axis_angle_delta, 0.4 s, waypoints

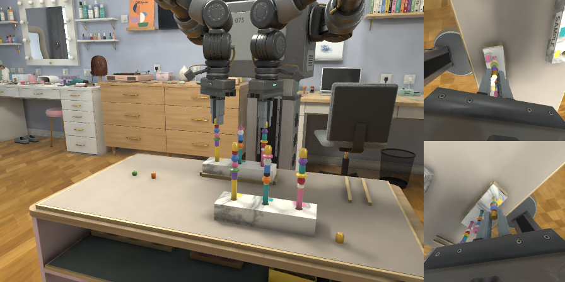R 429 1 180, -1 0 -100, -44 -90 1, 14. L 406 140 181, 0 0 -100, 98 -22 0, 14. Base. Camera 1245 423 355, -85 -46 -25, -48 88 0

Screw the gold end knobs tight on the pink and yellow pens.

right position: 0.0 0.0 -0.1; rotation: -0.02 0.00 -1.00 53.4; gripper: 1.0
left position: 0.0 0.0 0.0; rotation: 0.00 0.00 -1.00 53.4; gripper: 1.0
base: 0.0 0.0 0.0
